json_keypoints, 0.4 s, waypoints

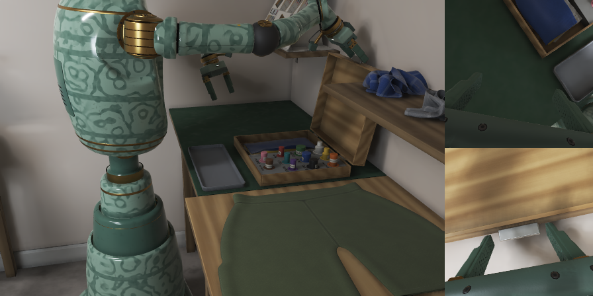R 758 -214 355, 70 -12 -71, 17 99 0, 81. L 425 148 175, 24 -34 -91, -83 -55 -1, 110. Base. Camera -202 -1395 630, 35 86 -38, 93 -38 -1
{"right": {"points": [673.9, -199.2, 439.3, 749.1, -263.6, 354.8, 766.3, -164.2, 354.6]}, "left": {"points": [397.1, 189.1, 283.6, 371.2, 111.9, 174.1, 479.6, 183.6, 175.1]}, "base": [0.0, 0.0, 0.000]}

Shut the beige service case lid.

{"right": {"points": [674.3, -199.2, 439.8, 749.5, -260.6, 354.8, 765.8, -167.3, 354.5]}, "left": {"points": [397.0, 188.7, 283.7, 371.4, 111.6, 174.1, 479.4, 184.0, 175.1]}, "base": [0.3, 0.0, 0.000]}
